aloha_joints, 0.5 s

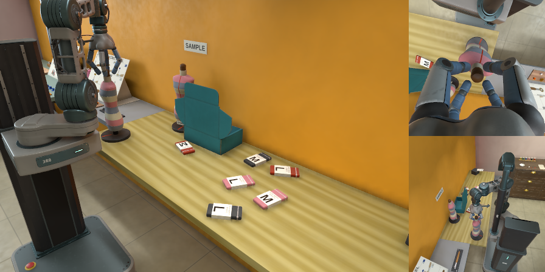R joints -54 -82 -6 101 -3 85 -11, -58 339 322, 0 0 -100, -86 51 0, 44, tips 0 -31 157, 31 0 157, 0 32 157, -32 0 157. Torso joints 576. Base. Camera 1216 -171 634, -69 58 -44, 65 76 -1
[-0.935, -1.433, -0.098, 1.756, -0.051, 1.485, -0.187, 0.27, 0.000, -0.031, 0.157, 0.031, 0.000, 0.157, 0.000, 0.032, 0.157, -0.032, 0.000, 0.157, 0.576, 0.000, 0.000, 0.000]

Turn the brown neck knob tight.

[-0.918, -1.483, -0.092, 1.748, 0.043, 1.485, -1.289, 0.27, 0.000, -0.031, 0.157, 0.031, 0.000, 0.157, 0.000, 0.032, 0.157, -0.032, 0.000, 0.157, 0.576, 0.000, 0.000, 0.000]
